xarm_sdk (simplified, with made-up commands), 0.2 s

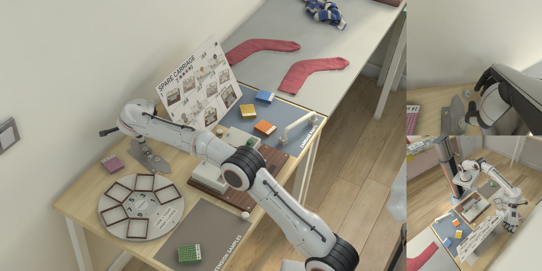R 747 -491 46, -11 -26 -96, 36 -91 20, 18, tips 24 39 155, 24 95 157, 9 62 105, -14 57 94, -30 55 84. Base. Camera 277 847 1391, 12 -71 -70, -98 -19 1
arm.set_servo_cartesian([746.9, -490.9, 45.5, 168.0, 10.8, 19.0])
arm.set_gripper_position(114)
arm.move_thumb(24.0, 38.7, 154.9)
arm.move_index(24.1, 94.8, 156.6)
arm.move_middle(8.9, 61.8, 105.5)
arm.move_ring(-13.9, 57.3, 93.9)
arm.move_little(-29.9, 55.3, 84.4)
base.move(0.0, 0.0, 0.0)

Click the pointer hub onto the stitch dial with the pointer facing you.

arm.set_servo_cartesian([745.0, -493.8, 40.3, 167.7, 11.5, 18.2])
arm.set_gripper_position(115)
arm.move_thumb(24.0, 38.3, 154.9)
arm.move_index(24.0, 94.8, 156.6)
arm.move_middle(8.1, 62.0, 105.3)
arm.move_ring(-13.9, 57.5, 93.9)
arm.move_little(-30.2, 55.3, 84.5)
base.move(-0.1, -0.2, 0.0)
